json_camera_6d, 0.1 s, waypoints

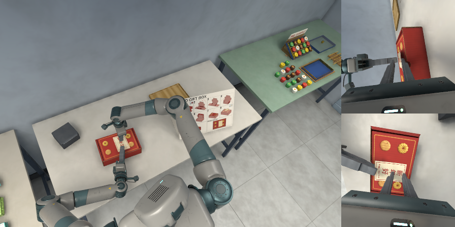R -315 147 1472, -13 55 83, -41 -79 46, 30. L -292 221 1431, -10 -71 70, -3 70 71, 24. Base. Camera 1438, 12 -55 -83
{"right": {"position": [-0.315, 0.147, 1.472], "rotation": [-0.903, 0.282, -0.325, -0.411, -0.787, 0.460], "gripper": 0.030}, "left": {"position": [-0.292, 0.221, 1.431], "rotation": [0.995, -0.049, 0.088, -0.029, 0.703, 0.710], "gripper": 0.024}, "base": [0.000, 0.000, 0.000]}

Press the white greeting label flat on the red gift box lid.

{"right": {"position": [-0.297, 0.178, 1.447], "rotation": [-0.899, 0.291, -0.327, -0.421, -0.780, 0.463], "gripper": 0.030}, "left": {"position": [-0.326, 0.257, 1.393], "rotation": [0.994, -0.056, 0.091, -0.026, 0.703, 0.711], "gripper": 0.024}, "base": [0.000, 0.001, -0.001]}
